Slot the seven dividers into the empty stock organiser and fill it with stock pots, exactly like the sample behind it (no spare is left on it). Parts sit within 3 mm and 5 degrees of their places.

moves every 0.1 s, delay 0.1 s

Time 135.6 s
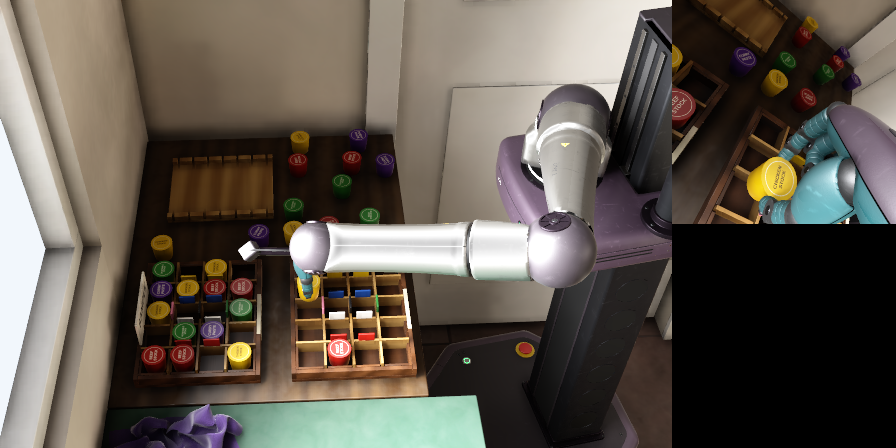C547 R495798495500600501503500600022t515520625i515571626m506544566r490541559l478541554e579721446

hold
hold
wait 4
R501499502
hold
hold
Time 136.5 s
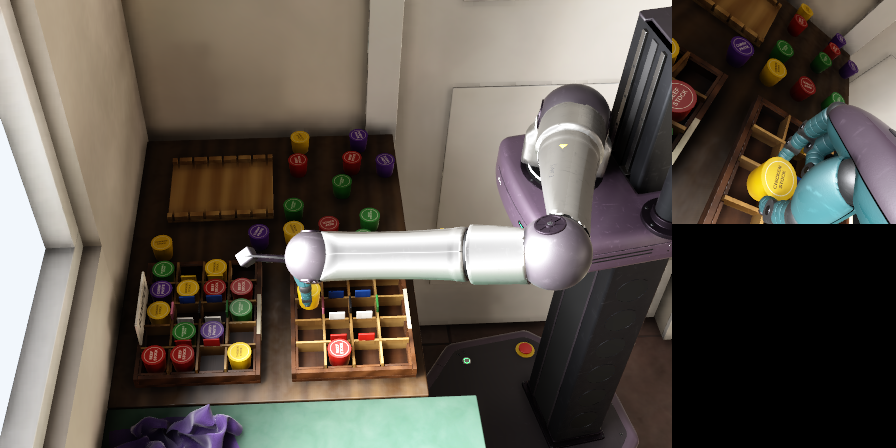C547 R495799495500600500504500600022t515520625i515571626m506544566r490541559l478541554e579722446

hold
R500502504
R500505505500501500500
R500508505
R500511503
R500516502e498513499
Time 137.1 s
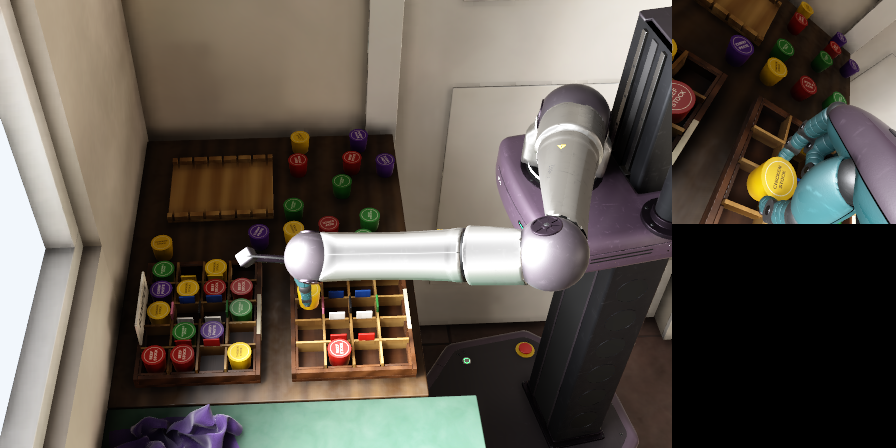C547 R495801496500600500505500600022t515520625i515571626m506544566r490541559l478541554e578723446

R500520501
R501522501
R501520501
R501516501
R501511501
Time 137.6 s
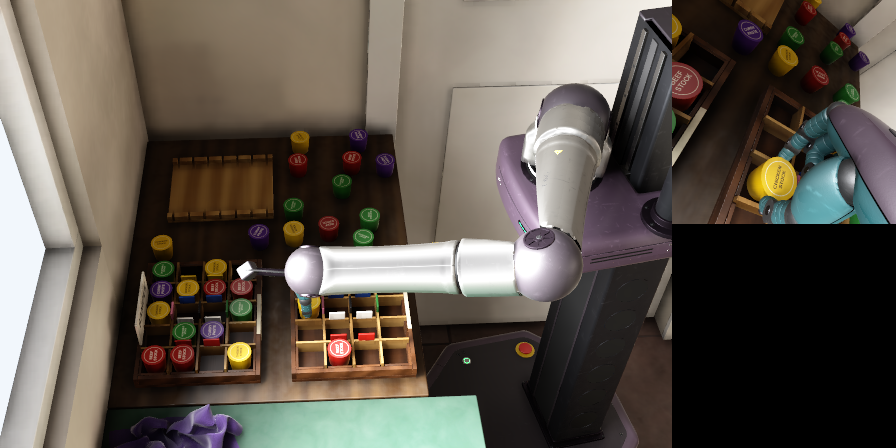C547 R495810496500600500505500600022t515520625i515571626m506544566r490541559l478541554e576728446

R500506501
hold
hold
Rt500506499i500495499
Rt500502500i500498500
Rt500499500i500501500
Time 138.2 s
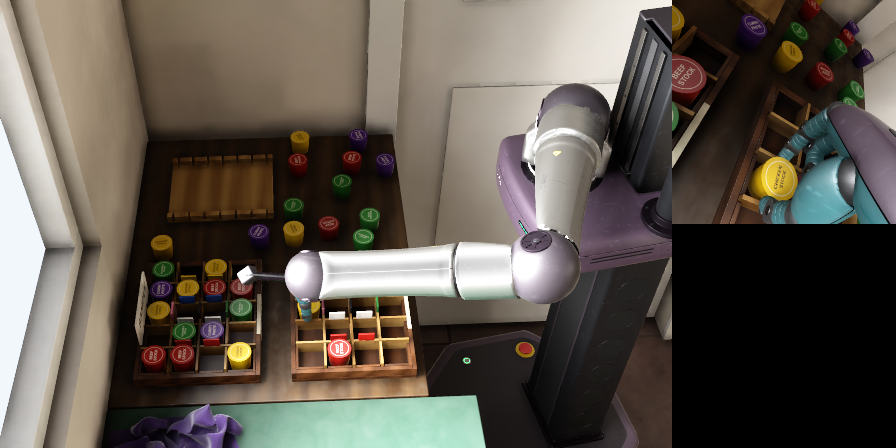C547 R494811496500600500505500600022t515520625i515571626m506544566r490541559l478541554e576729446

Rt500497500i500503500
Rt500495500i500505500
Rt500494500i500508500m500500504r500500502l500500502
Ri500508500m500500506r500499504l500500503
Rt500499500i500504500m500500506r500499504
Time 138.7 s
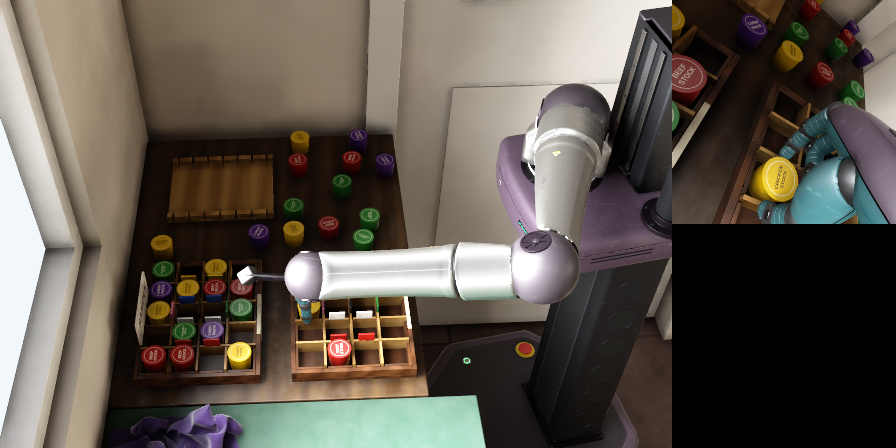C547 R494812496500600500505500600032t515514625i515579626m506543569r491541561l478540556e576729446

R501498501t500501500i500500499m500500504r500500504
R501491501t500502500i500498500r500500502l500500502
R501483502m500500502r500500502
R501478505i500499500m500500501
R500477511500499500500l501499501
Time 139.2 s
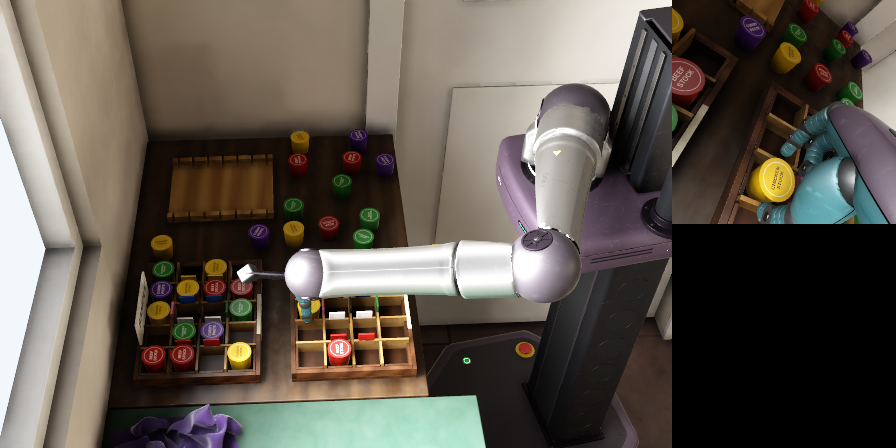C547 R495808496500600500505500600031t515515625i515578626m506543574r491540565l478540558e577727446

R499483525500498500500
R498490539500496500500e490494504
R497496554500495500500e482496507
R496499564500493500500e476493510
R496499571500493500500e469490514
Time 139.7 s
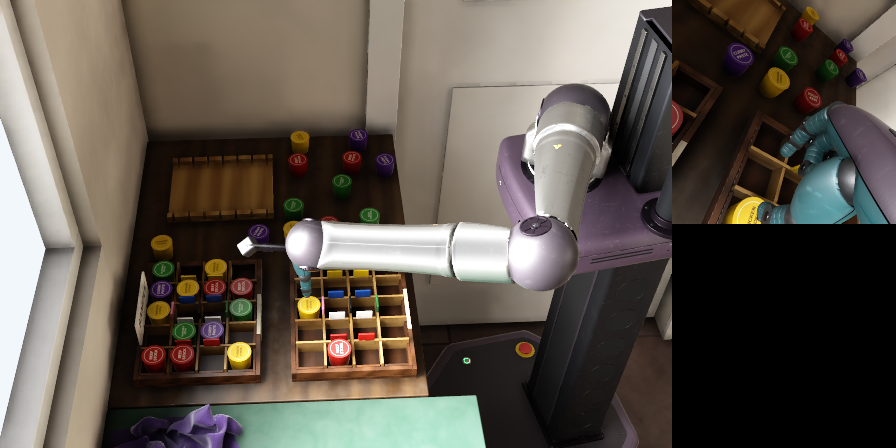C547 R494803510500600500501500600030t515515625i515578625m506543574r491540566l479540559e572723448

R496499573500492500500e464489518
R496500573500493501500
R496500573500493501500
R496499573500493501500
R497499574501492501500
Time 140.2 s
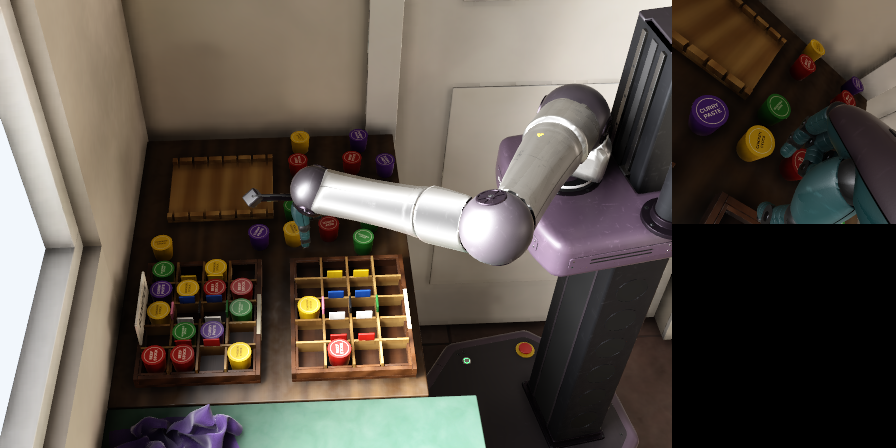C547 R491803543500600499489501599030t515515625i515578625m506543574r491540566l479540559e554716459

R496499574501492501500e453479546
R496500573501493501500e454478552
R496499573500493500500e456476559
R496499574500493500500
R496499574500493501500
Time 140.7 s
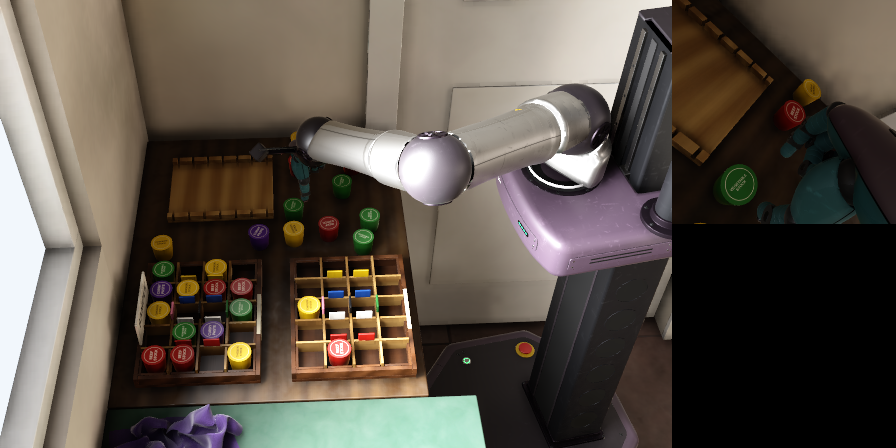C547 R490803570501600499479501598030t515515625i515578625m506543574r491540566l479540559e535706482

R496499574501493501500
R496499573501493501500
R496499571501492501500
R497504563500493501500
R498509552500495501500
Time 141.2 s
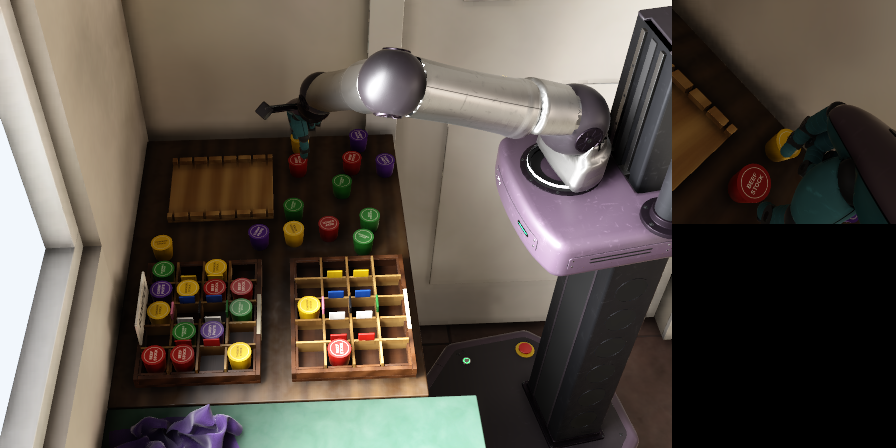C547 R488804600500600500469500595030t515515625i515578625m506543574r491540566l479540559e526695516

R499513535500497501500
R499513520
R500510508
hold
hold
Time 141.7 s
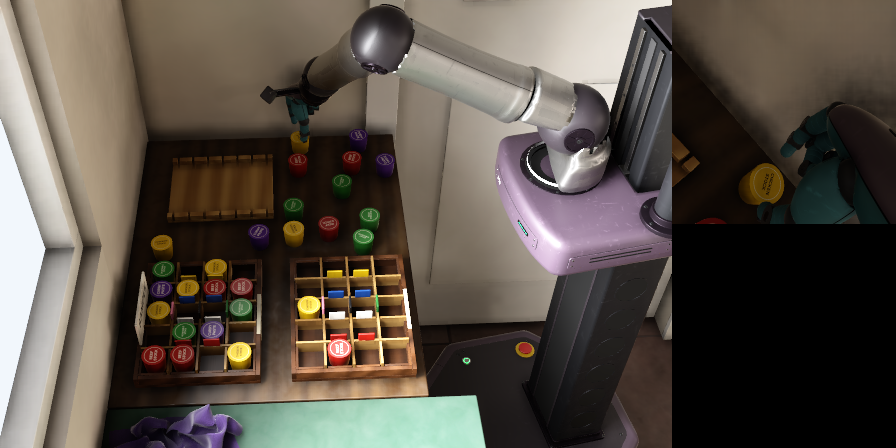C547 R487809612500600499465501594030t515515625i515578625m506543574r491540566l479540559e524696529

hold
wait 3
R501499499500499500500
hold
hold
hold
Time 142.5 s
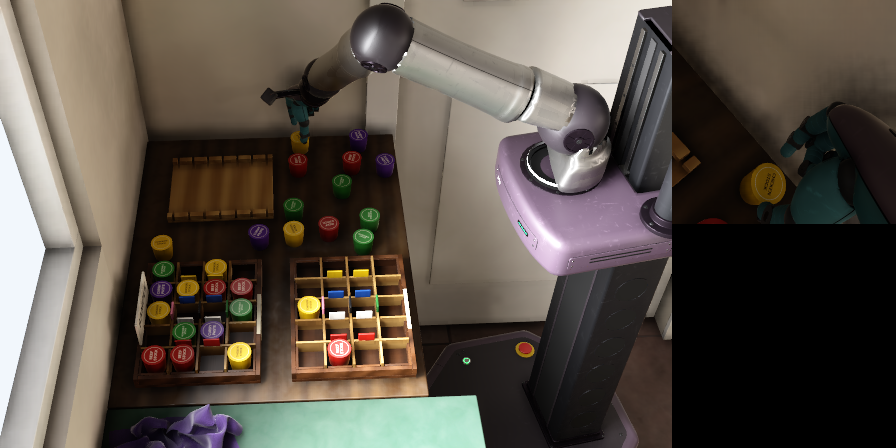C547 R487809612500600499464500593030t515515625i515578625m506543574r491540566l479540559e525695530

R502504499501500500500
R502509498
R502512498
R501512499
R501508500
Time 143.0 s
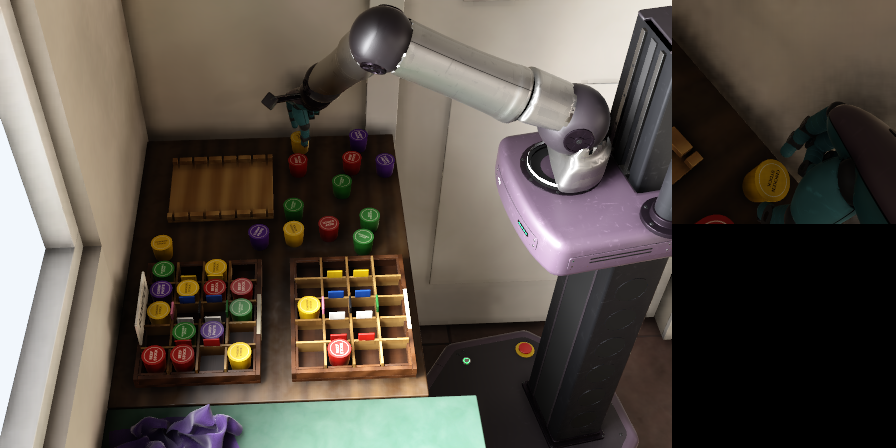C547 R487812612500600500464500593030t515515625i515578625m506543574r491540566l479540559e524697531

R501505500
hold
hold
R501500500
hold
hold
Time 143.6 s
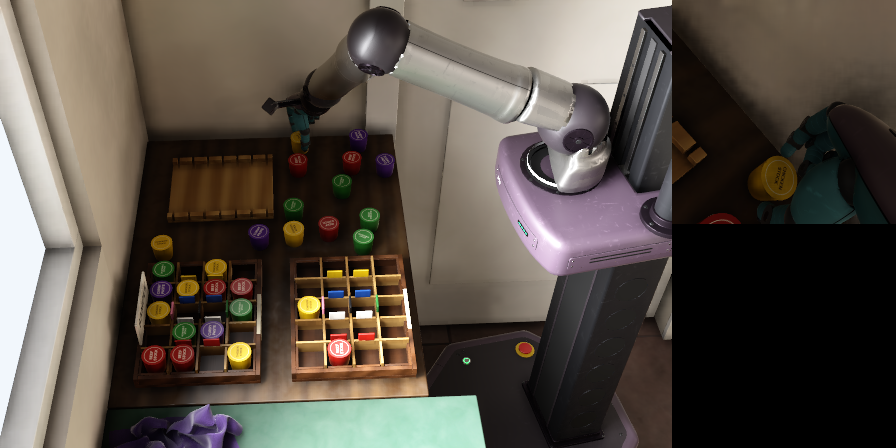C547 R487814612500600500464500593030t515515625i515578625m506543574r491540566l479540559e523698531

Rt500505500i500495500
hold
Rt500505500i500495500
Rt500505500i500495500
Rt500505500i500495500
Rt500501500i500498500
Rt501505499i501494499m500500498r499501499l500500499
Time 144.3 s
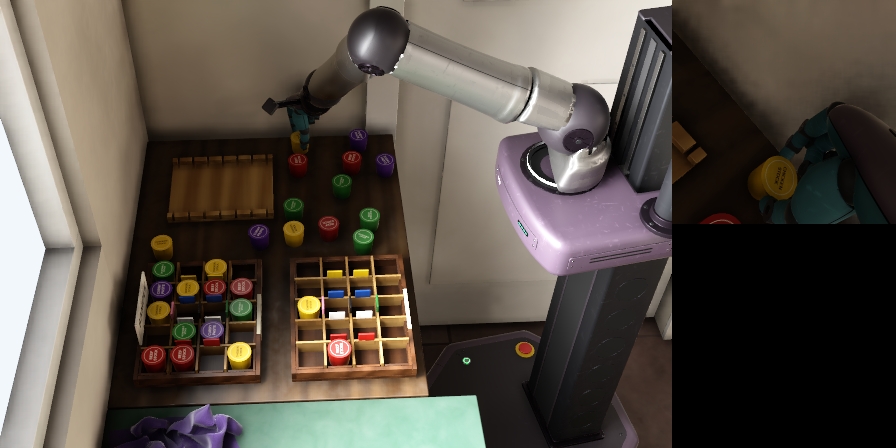C547 R487814612500600500464500593022t515521625i515572626m506543574r490540565l479540559e523698531

Rm500500497r500500497l500500497
R501498500t501508499i501493499m500500497
R501496500t500508499m500500497r500500497
R501490500m500500497r500500497l500500498
R501484500t500507499m500500497l500501498
R501474499
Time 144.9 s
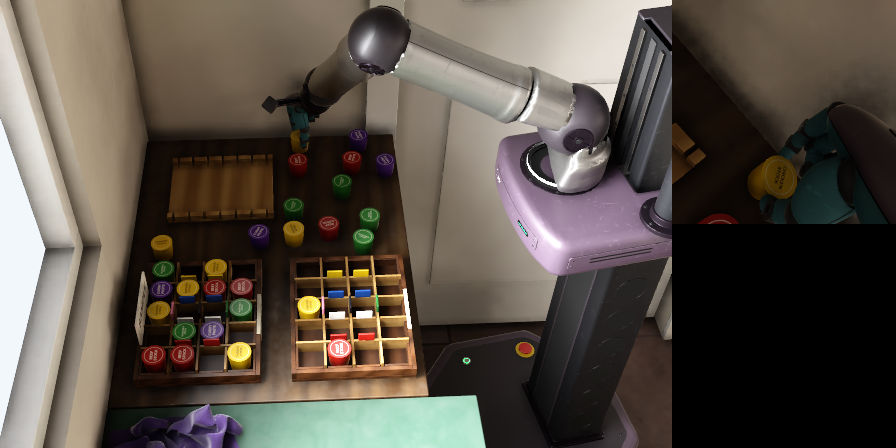C547 R487812612500600500464500593021t515522625i515572626m506543569r490540561l479540555e524696530

R502463498m500501498r500501499l500501498
R502461492500496500500
R503467484500491500500
R505479474500485499500r499501499
R507489466500480499500
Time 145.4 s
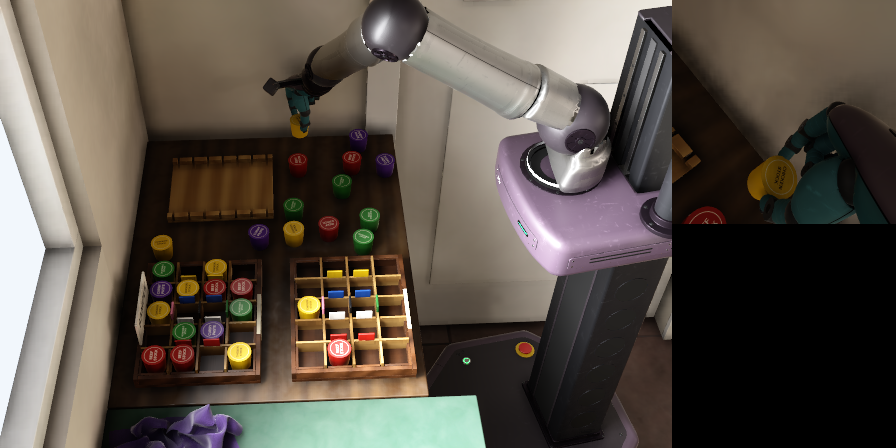C547 R488798606500600500454500589022t515522625i515572626m506544567r490541559l478541553e531684528

R508495461500477500500
R508498458500475500500
R508498457500475500500
R507498456500475500500
R508498456499475501500
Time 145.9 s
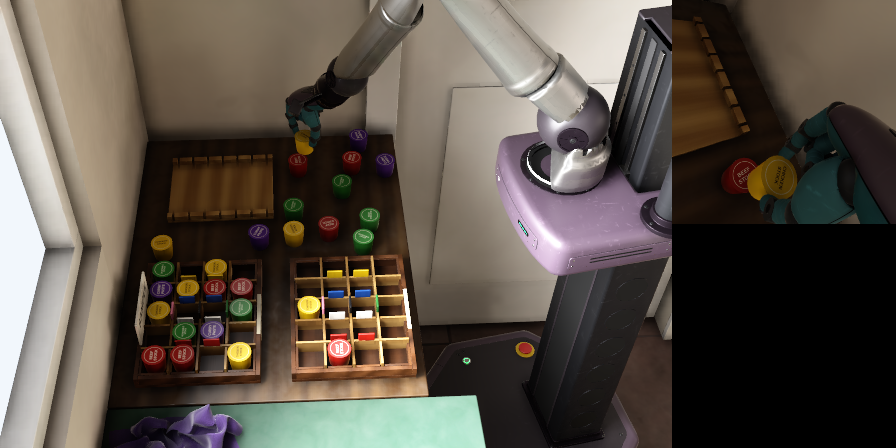C547 R491798588501600501426500567022t515522625i515572626m506544567r490541559l478541553e546669544

R509498456499474501500
R510498456499474501500
R511498456499475500500
R511499456499475500500e520496525
R512500456500475500500e517498524
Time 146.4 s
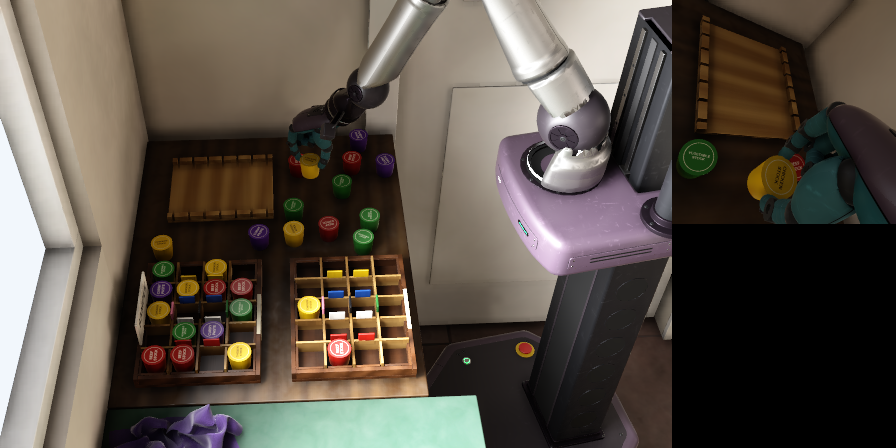C547 R495797571500600501408500539022t515522625i515572626m506544567r490541559l478541553e556665556

R513500457500475500500e515499522
R513499457499475500500e513500519
R514499456499475500500
R514500456499475500500
R515500456499475500500
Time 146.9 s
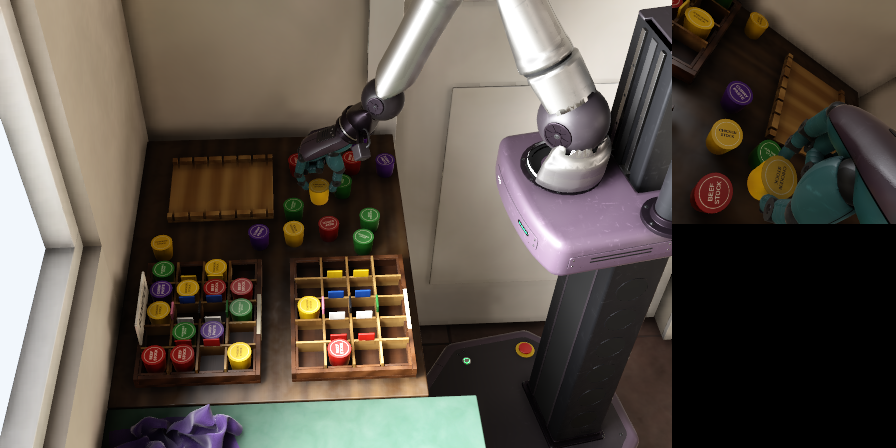C547 R500797553500600501400500503022t515522625i515572626m506544567r490541559l478541553e561665563

R515500456499475500500
R516500456499475500500
R516500456500475500500
R517500455500475500500
R517500455500475500500
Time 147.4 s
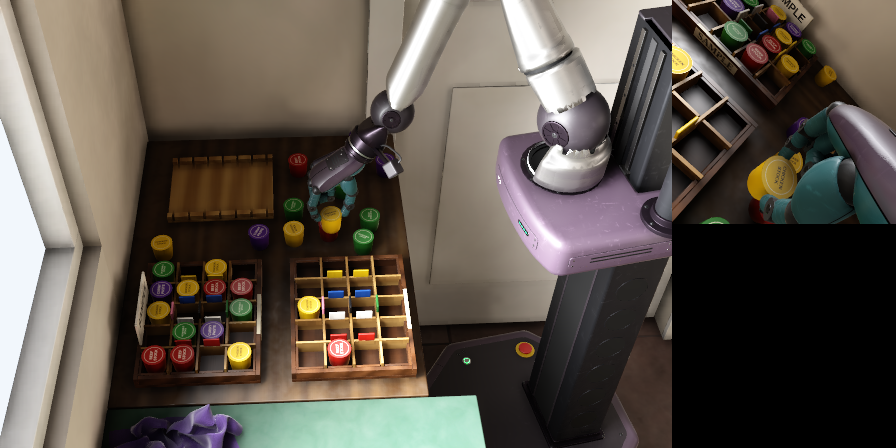C547 R506797532500600501407500464022t515522625i515572626m506544567r490541559l478541553e562666567

R517499456499475500500
R517499456499475500500
R518499456499475500500
R519500455499475500500
R519500455500475500500
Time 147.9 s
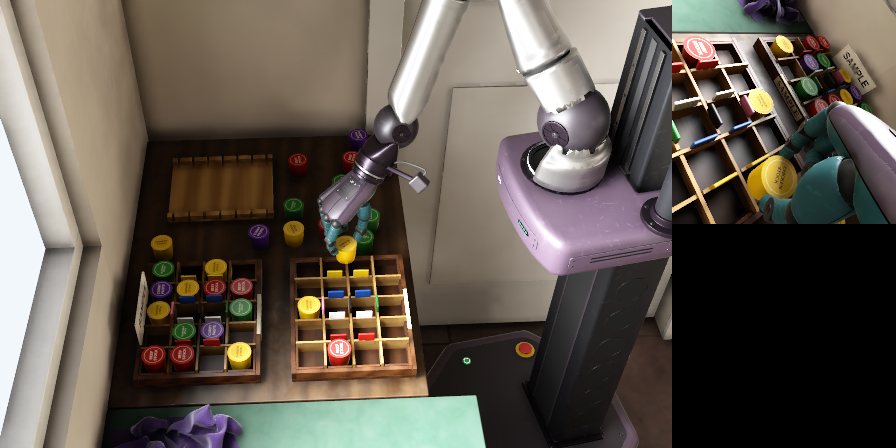C547 R513797515500600501424500435022t515522625i515572626m506544567r490541559l478541553e560669569

R520500455500475500500
R520500455500475500500
R521499455499475499500
R521499456499475499500
R521499456499475500500
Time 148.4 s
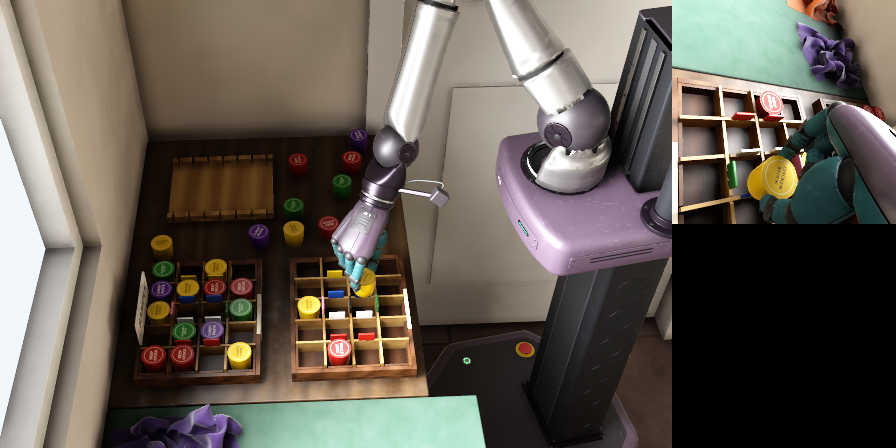C547 R521797494500600500455501411022t515522625i515572626m506544567r490541559l478541553e553673567

R522500456500475500500
R523500455500475500500
R522500457500476500500
R520500461499478500500
R517502469499483500500
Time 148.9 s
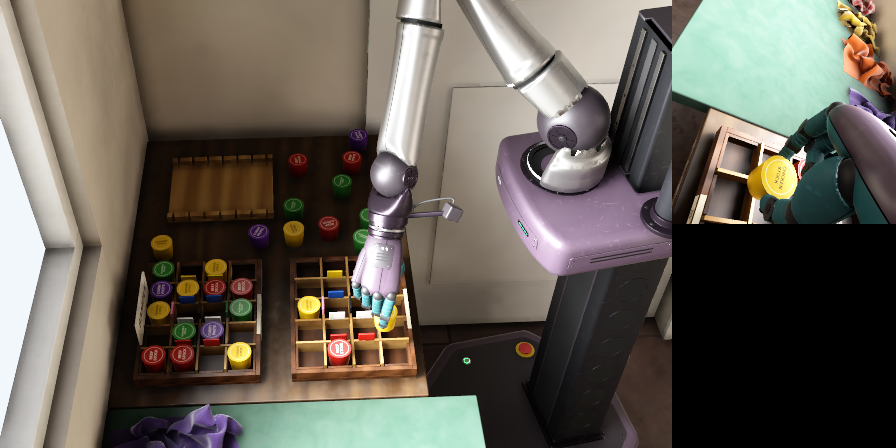C547 R529798478500600501486501401022t515522625i515572626m506544567r490541559l478541553e543679561

R511505481500489500500
R506506490
R503505497
hold
hold
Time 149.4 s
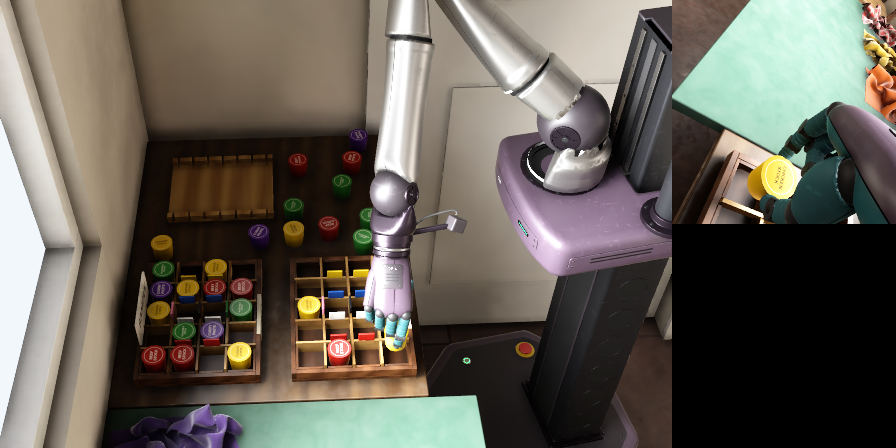C547 R532800473500600501495501400022t515522625i515572626m506544567r490541559l478541553e539682558

hold
R501499500
hold
R501502500
R502506501
R502513501500501500500
R501519501
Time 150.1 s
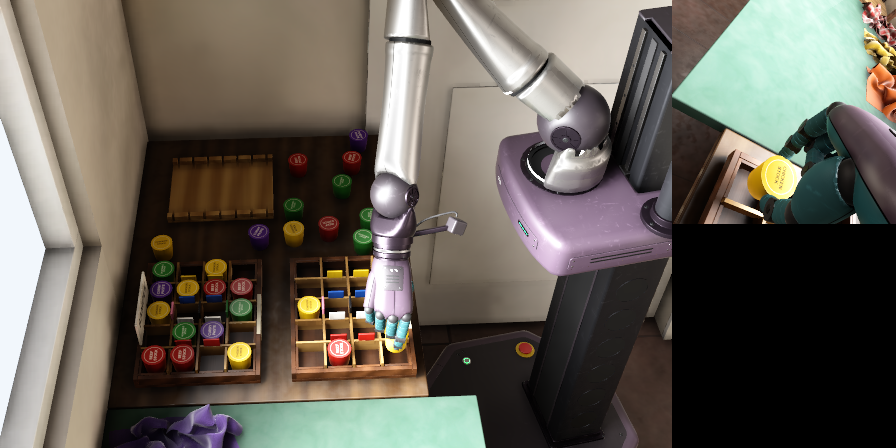C547 R532803473500600501495501400022t515522625i515572626m506544567r490541559l478541553e538683557

R501522501t501506499
R501521501
R501517501
R501513500
R501509500
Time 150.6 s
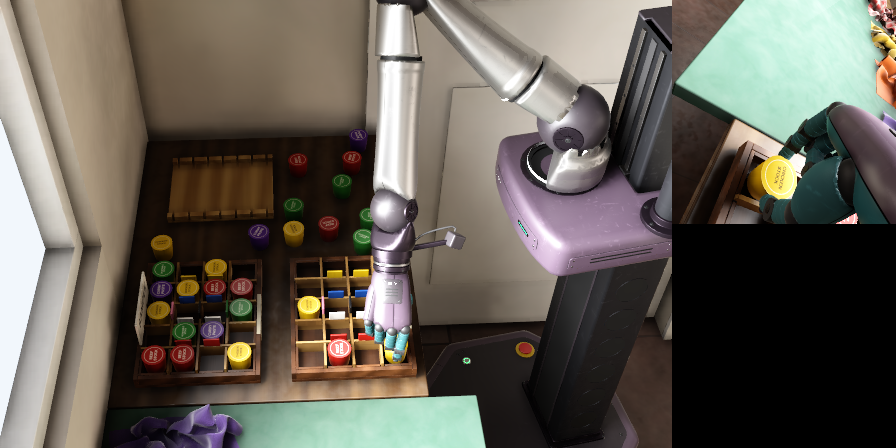C547 R532810473500600501494501400022t515522625i515572626m506544567r490541559l478541553e533687553

hold
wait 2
Rt501505499i500495499
Rt500502500i500498500
Rt500499500i500501500
Rt500497500i500504500
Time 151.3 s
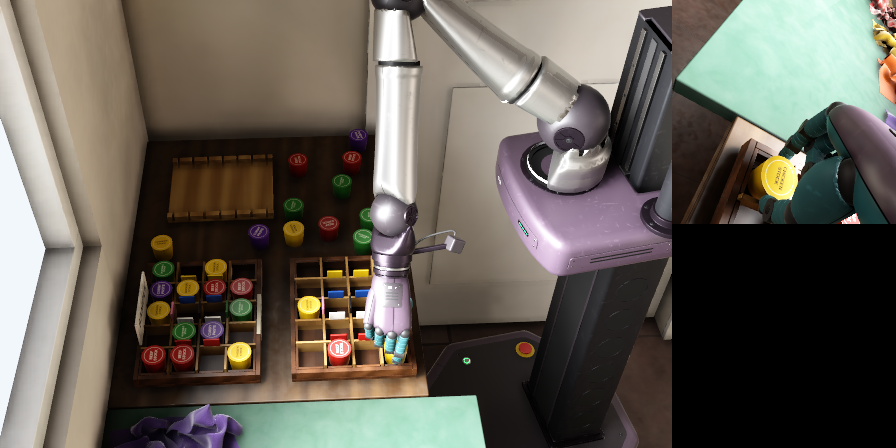C547 R532811472500600501494501400023t515520625i515572626m506544567r490541559l478541553e532688552

Rt500495500i500505500
Rt500494500i500506500m500499503r500500502l500500502
Rt500494500i500503500m500499505l500500503
Rt500497500m500500506l501498505
R501498501t500500499m500500504r500500502l501498503
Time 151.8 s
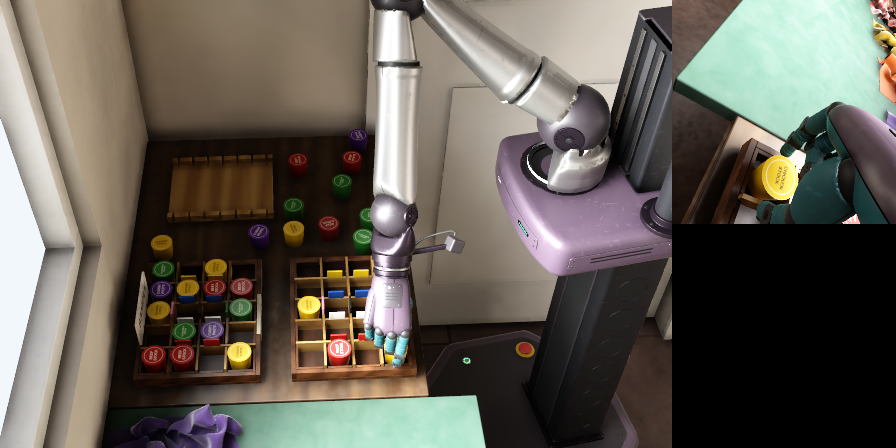C547 R532811472500600501494501400032t515514625i515578626m506543570r490541561l478541555e532688552

R501492501t500502500m500500503r500500502l501499503
R500484502r500500502l500500502
R499478505499501500500r500500502
R497477510499503500500r500500502
R493483523500508500500
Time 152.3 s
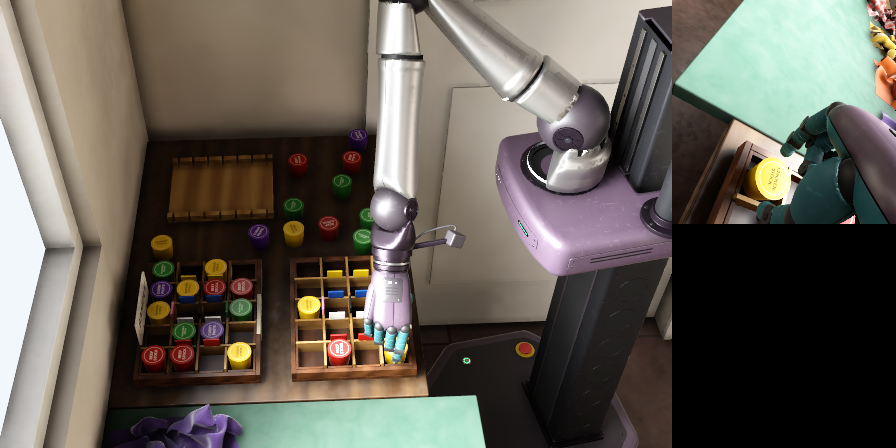C547 R532805474500600500493500400030t515516625i515578626m506543574r490541564l478539559e536685556

R487491536500513500500r500499501
R482497550500518500500r500499501
R478500560500521500500
R476500566500523500500
R476500568500524500500
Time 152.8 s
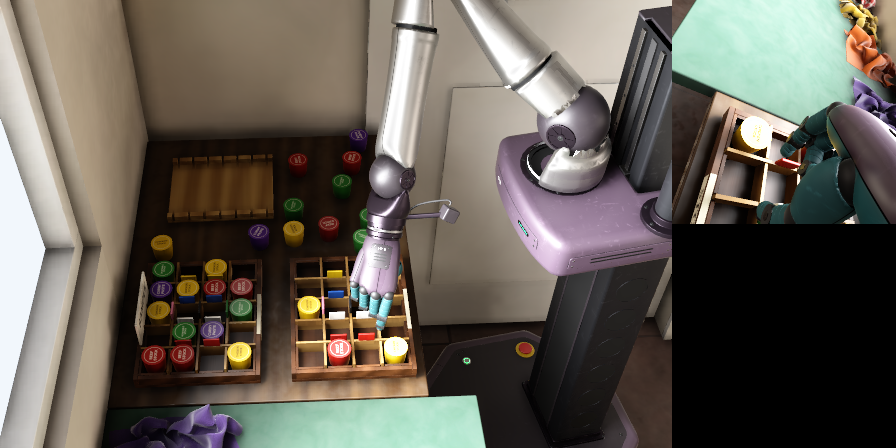C547 R524803494500600500469500405030t515516625i515578626m506543574r490540566l478539559e547682573

R476500568500524500500
R476501568500524500500
R475501568500524500500
R476500568500524500500
R475500568500524500500
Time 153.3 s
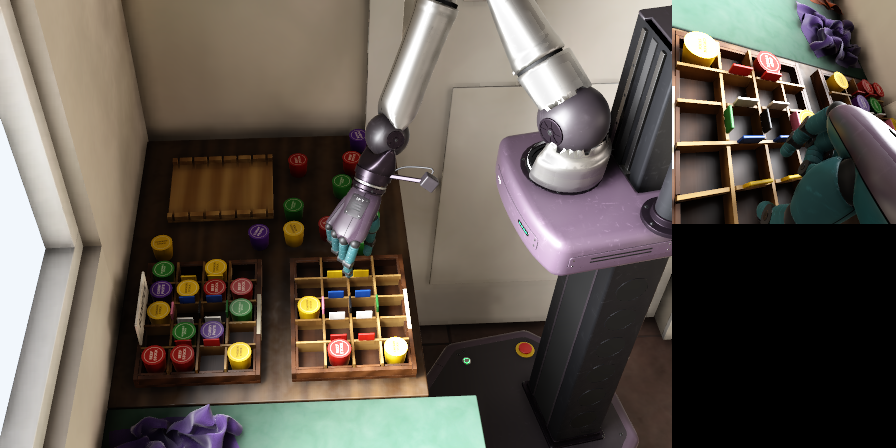C547 R513804523500600499438500422030t515516625i515578626m506543574r490540566l478539559e564684589

R476500568500524500500
R475500568501524500500
R476500568501524500500
R475500567501524500500
R475500567500524500500
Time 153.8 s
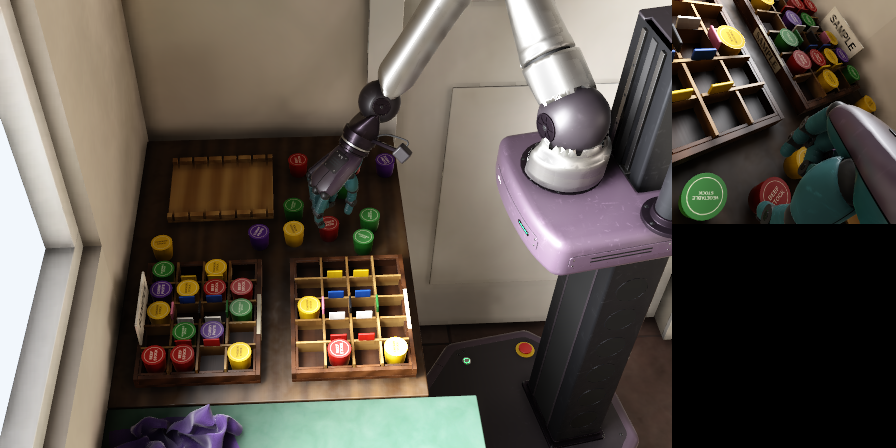C547 R504804549501600499416500445030t515516625i515578626m506543574r490540566l478539559e575685596

R475500567500524500500
R476500568500524500500
R476499567501524500500
R476500565501523500500
R478504557501521500500
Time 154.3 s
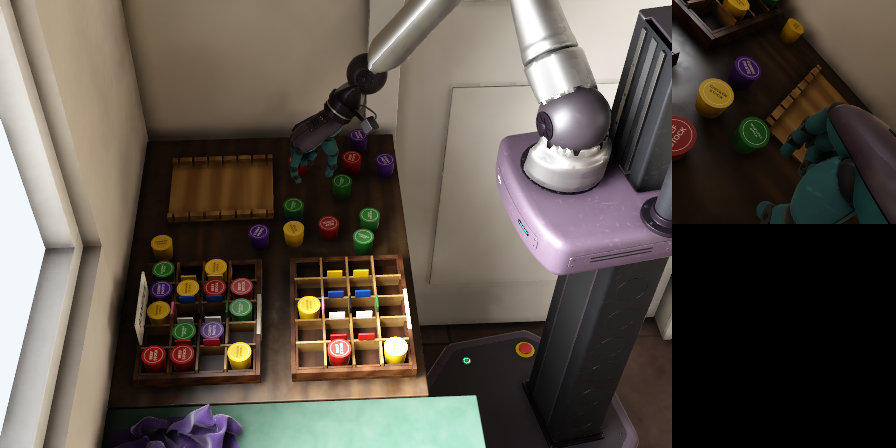C547 R492804580501600499402501481030t515516625i515578626m506543574r490540566l478539559e576686597

R482510547501517501500
R489514532501512501500
R494514519501507501500
R498510508
hold
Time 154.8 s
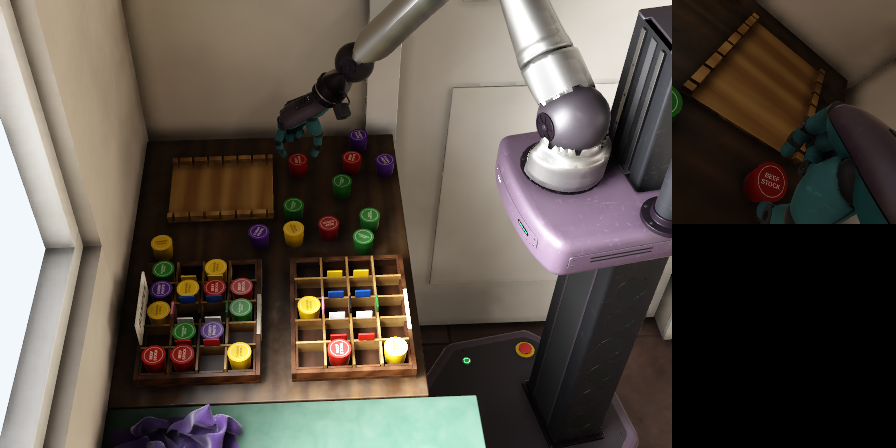C547 R487809594500600499400500498030t515516625i515578626m506543574r490540566l478539559e571690598

hold
R501500499500500500500
R501499499
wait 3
R500502498
R500505498501500500500
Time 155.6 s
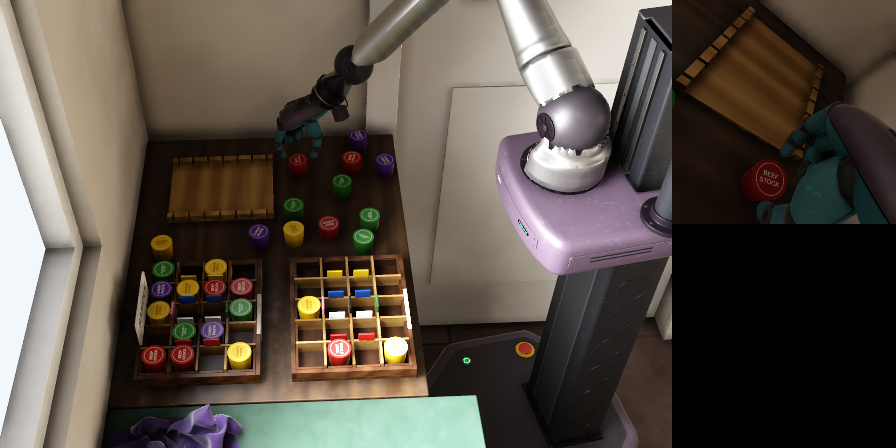C547 R487810594500600499400500498030t515516625i515578626m506543574r490540566l478539559e571690598

R500509498
R500509498
R501508499
hold
R501502499
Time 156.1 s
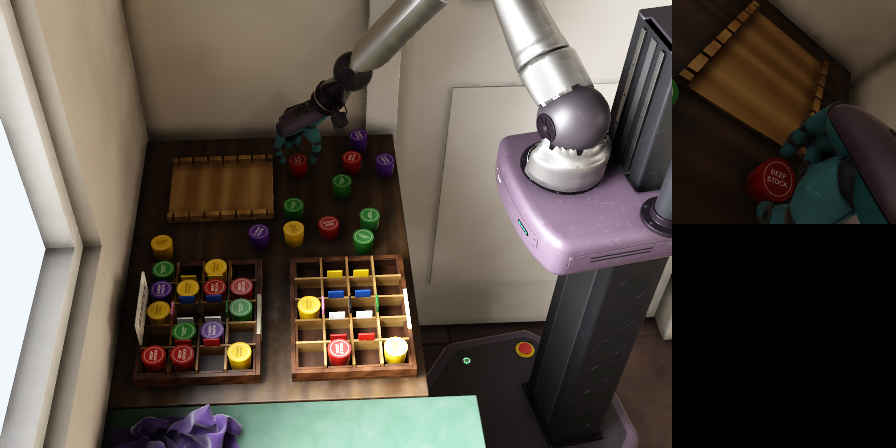C547 R487813594500600500400500498030t515516625i515578626m506543574r490540566l478539559e569692598

hold
R501500499
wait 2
Rt500505500i500495500
hold
Rt500505500i500495500
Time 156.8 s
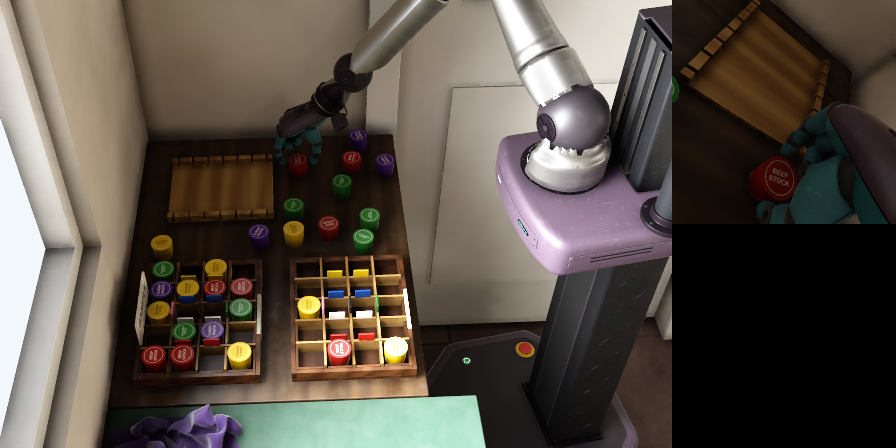C547 R487814594500600500400500498027t515518625i515576626m506543574r490540566l478539559e569692598

Rt500505500i500494500
Rt500505500i500494500
Rt500502499i500498499
Rt500506498i501494498m500500498r500500499l501500499
Rm500500497r500500497l501500497
R501498500m500500497
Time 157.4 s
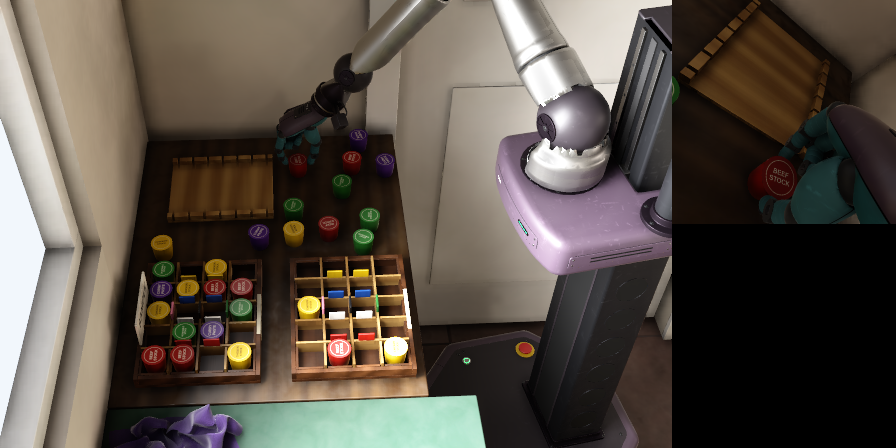C547 R487814593500600500400500498022t515521624i515572625m506544573r490540565l479539559e569692598

R501495499m500500497r500500497
R501490499m500500497r500500497l500500498
R501485499m500500497l500500498
R501476499
R501465499m500501498r500501498l500501498
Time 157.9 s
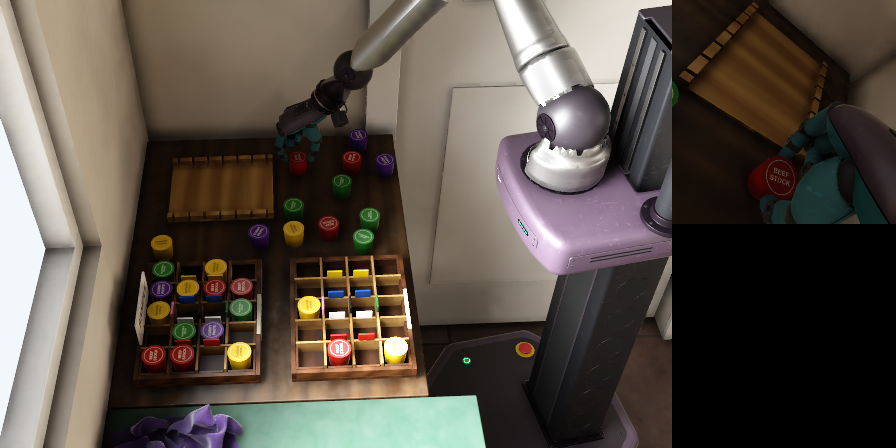C547 R487811593500600500400500498022t515521624i515572625m506544568r490540561l479539555e570689597

R503461494
R507466485500501500500
R511476472
R516487458500502500500
R520494447500503500500
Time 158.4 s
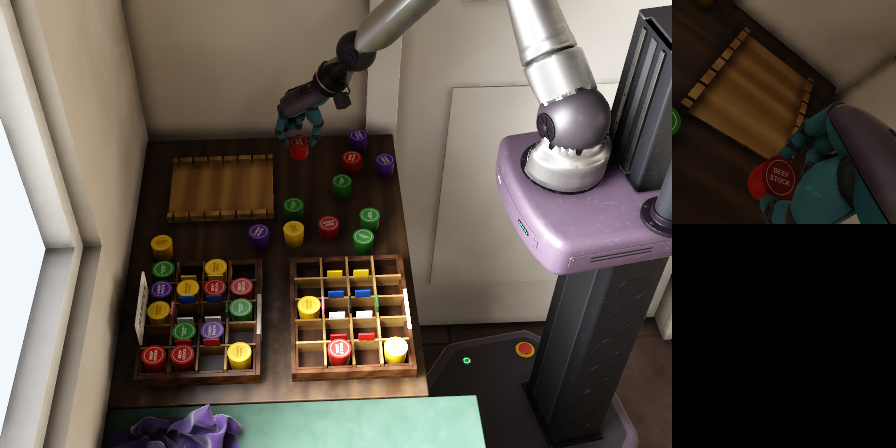C547 R489797586500600500400500499022t515521624i515572625m506545567r490541559l478540554e573677589

R523498440500503500500
R525498437500503500500
R526499436500503500500
R526499436500503500500e481479447
R525499435500503500500e483483447
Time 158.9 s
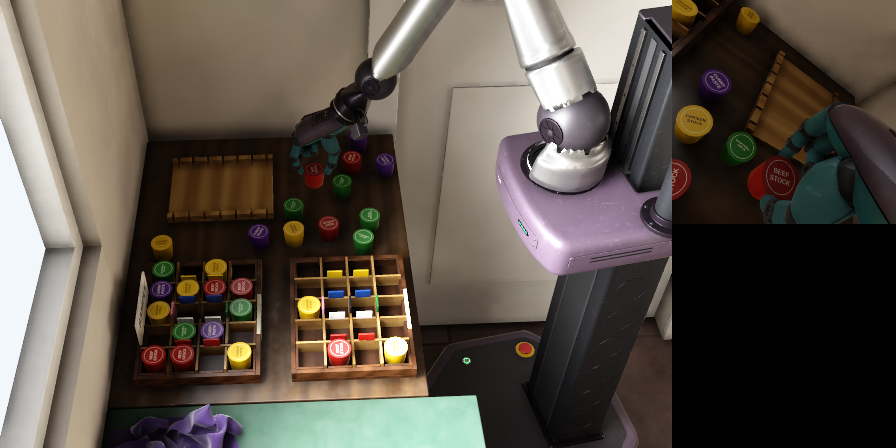C547 R498797562500600500400500503022t515521624i515572625m506545567r490541559l478540554e564666568

R525499435500503500500e484486447
R525499436500504500500e486488446
R526499436e488490446
R526499436500503500500e490493447
R525499437500503500500t501506500m500500499r500501500e492495448
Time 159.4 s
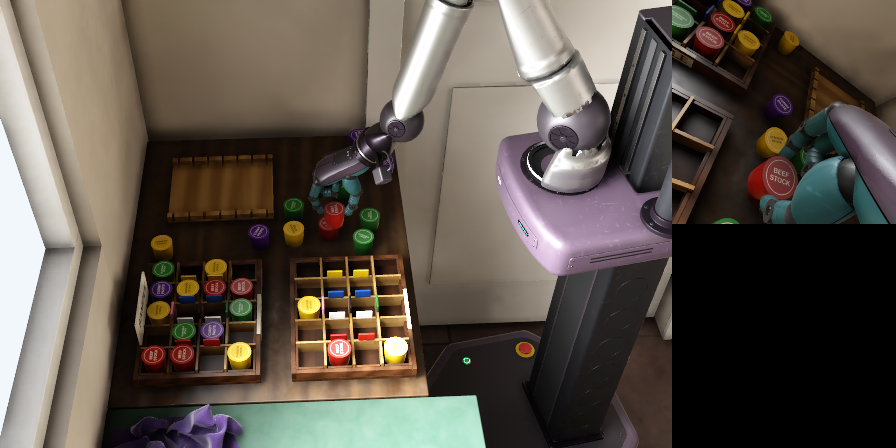C547 R508797535500600500400500508022t515521624i515572625m506545567r490541559l478540554e558661545

R525500438500503499500e495497450
R523500444500503499500
R519500454
R514502468500502500500
R509506481
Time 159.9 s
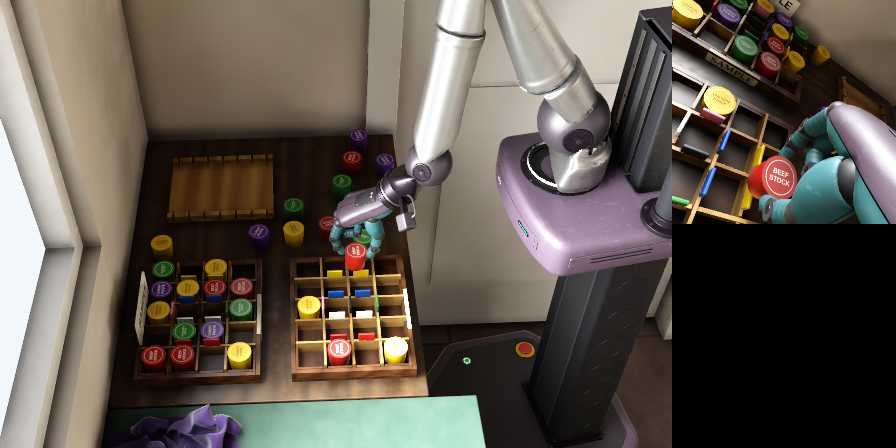C547 R517797511500600500401500512022t516521625i515572625m506545566r490542559l478540554e556660528

R505507491
R502505497
hold
hold
hold
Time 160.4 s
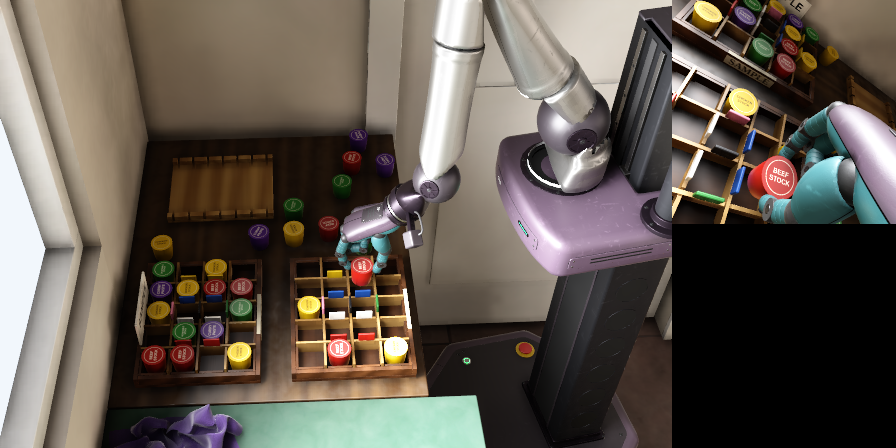C547 R518799508500600500401500513022t516521625i515572625m506545566r490542559l478540554e554662526

hold
hold
R500499502
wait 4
R502506501
R503513502
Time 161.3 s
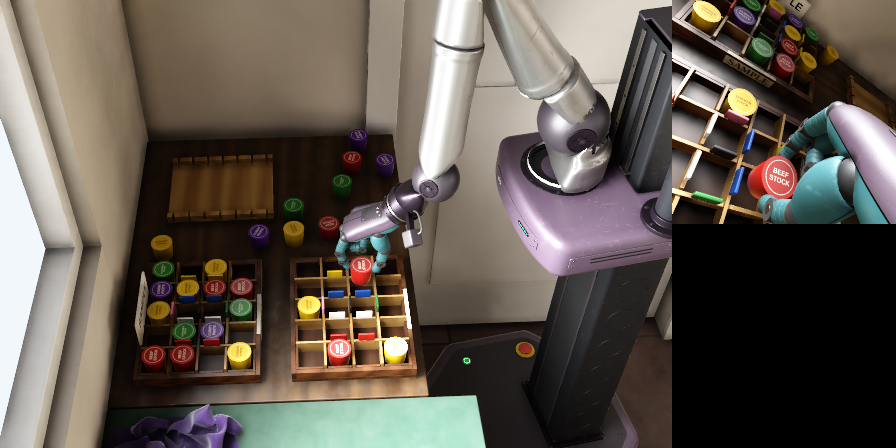C547 R518799508500600500401500513022t516521625i515572625m506545566r490542559l478540554e553662526

R502521502
R501523501
R501523501
R501520501
R501516501
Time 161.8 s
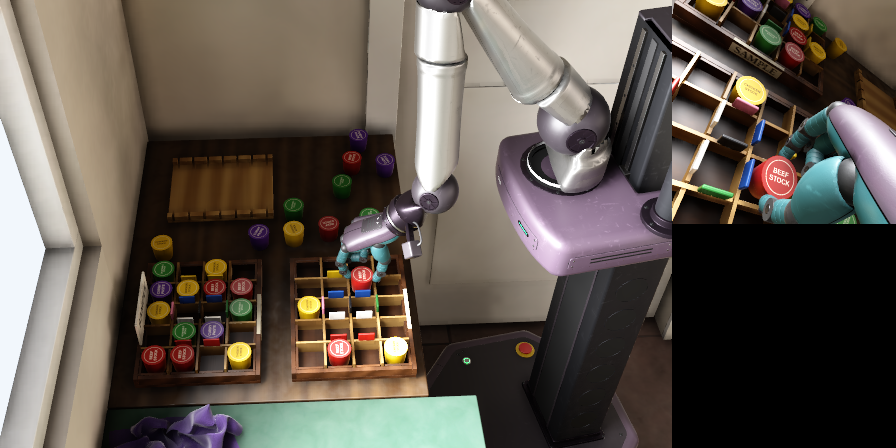C547 R518808508500600500401500513022t516521625i515572625m506545566r490542559l478540554e542671526

R501511501
R501506500
hold
R501501501
hold
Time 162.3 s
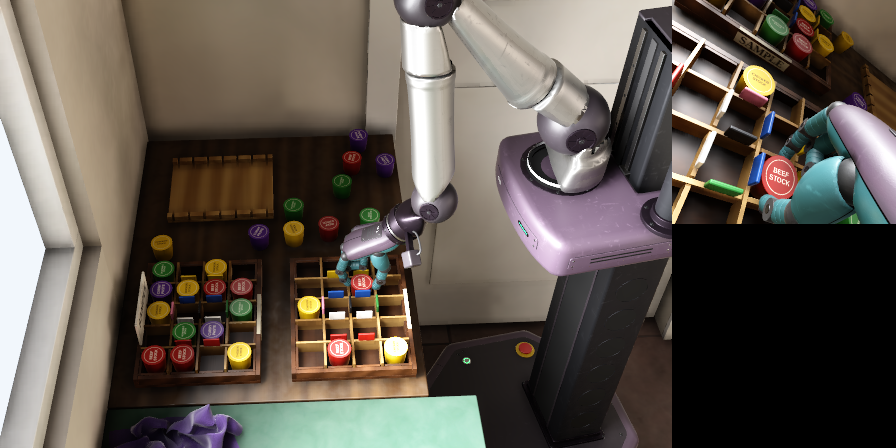C547 R518811508500600500401500513022t516521625i515572625m506545566r490542559l478540554e539674526

R501501501
hold
Rt500503499i500497500
Rt500501500i500500501
Rt500498500i500502500
Rt500495500i500504500
